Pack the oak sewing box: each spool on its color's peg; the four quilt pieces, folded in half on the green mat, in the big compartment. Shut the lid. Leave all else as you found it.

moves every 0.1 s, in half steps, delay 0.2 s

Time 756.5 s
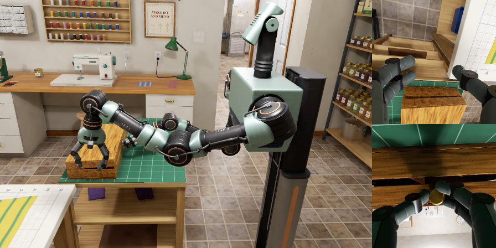C523 R432658565411544493508500400010t500487644i512510646m488517646e558662575 L418635475486599499402486484050t500534645i512467646m488467646e497614469

R502506498i500494498m500485495
R502504498
R502504500t500510496i500496498m500487496
R502504500t500508497i500498499m500489497
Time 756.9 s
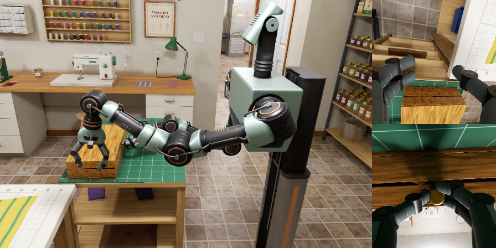C523 R432660565410543493508500400010t500487644i512511646m488518646e559662575 L418635475486599499402486484050t500534645i512467646m488467646e497614469

R500504498
R500504498i500497499m500488496
R502504500500500500500
R502506500t500510495i500495498m500487495
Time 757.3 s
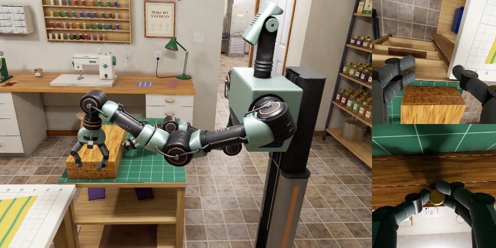C523 R432661565410543493508500400010t500487644i512511646m488518647e560662575 L418635475486599499402486484050t500534645i512467646m488467646e497614469

Rt500512495i500494498m500485495
R502498500500500500500
R500498500
hold
hold
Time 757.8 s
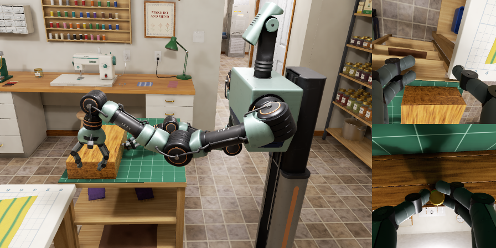C523 R432661565410543493508500400010t500487644i512510646m488518647e560662575 L418635475486599499402486484050t500534645i512467646m488467646e497614469

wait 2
Rt500510496i500495498m500486495
Rt500505498i500498499m500493498
Rt500499500i500501500m500501500
Rt500498500i500502500m500502500
Rt500497500i500503500m500503500
Rt500496500i500504500m500503500
Rt500490501i500514500m500509500
Rt500482501i500521500m500520499
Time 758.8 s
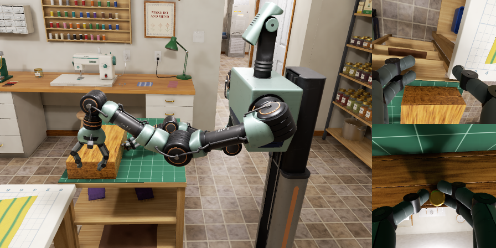C523 R432662565410543493508500400015t500485644i512513646m488520647e560662575 L418635475486599499402486484050t500534645i512467646m488467646e497614469

R502498498t500475501i500526500m500528498
Rt500472500i500527500m500528499
Rt500473500i500526500m500523500
Rm500512501
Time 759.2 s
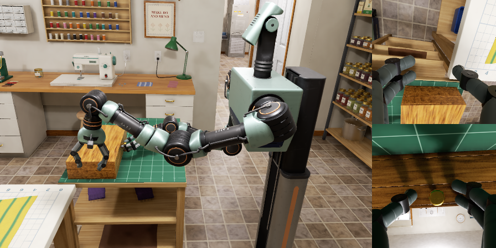C523 R432662565410543493508500400059t500463646i512536646m488542646e560662575 L418635475486599499402486484050t500534645i512467646m488467646e497614469

Rm500504500
Ri500504500
hold
hold
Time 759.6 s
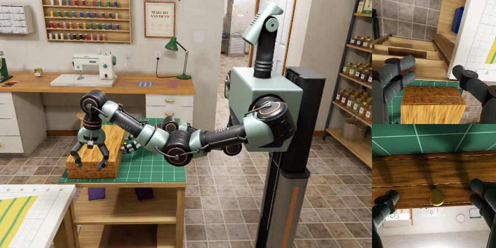C523 R432662565410543493508500400099t500442645i512557647m488558647e560662574 L418635475486599499402486484050t500534645i512467646m488467646e497614469

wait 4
R504498500
hold
hold
R506496498
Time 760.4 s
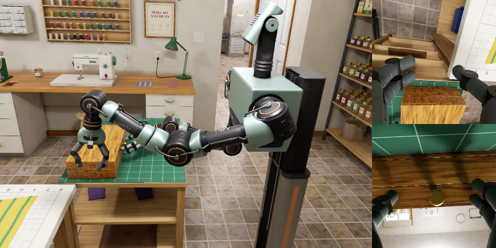C523 R432662565410543493508500400100t500441645i512558647m488558646e560662575 L418635475486599499402486484050t500534645i512467646m488467646e497614469

R510496499
R520494501
R530492502
R538488504
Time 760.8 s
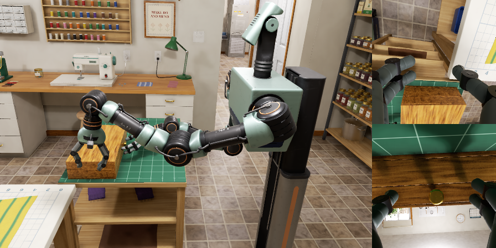C523 R433661565410543493508500400100t500441645i512558647m488558646e561662574 L418635475486599499402486484050t500534645i512467646m488467646e497614469

R540482505
R538474506500500498500
R530468508500500494500
R525460510503500492500
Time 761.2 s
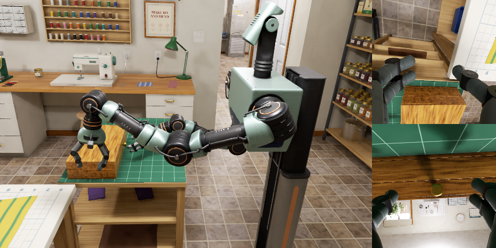C523 R441659566410543493508500400100t500441645i512558647m488558646e567661576 L418635475486599499402486484050t500534645i512467646m488467646e497614469

R521456511503500492500
R519458511500500494500
R517462509500500494500
R514472507
